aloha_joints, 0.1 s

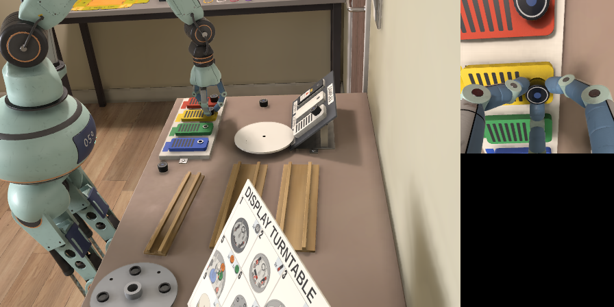R joints -23 40 112 -5 23 61, 411 184 42, 0 0 -100, 84 -55 0, 21, tips 0 -18 146, 16 9 146, -16 9 146. Torso joints 309. Base. Camera 728 -1278 803, -15 84 -53, 99 12 -10
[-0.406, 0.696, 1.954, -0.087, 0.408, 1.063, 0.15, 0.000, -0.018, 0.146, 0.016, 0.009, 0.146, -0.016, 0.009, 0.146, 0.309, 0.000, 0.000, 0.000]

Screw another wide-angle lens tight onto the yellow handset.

[-0.406, 0.696, 1.955, -0.085, 0.406, 1.499, 0.04, 0.000, 0.002, 0.136, -0.009, -0.005, 0.130, 0.009, -0.006, 0.129, 0.309, 0.000, 0.000, 0.000]
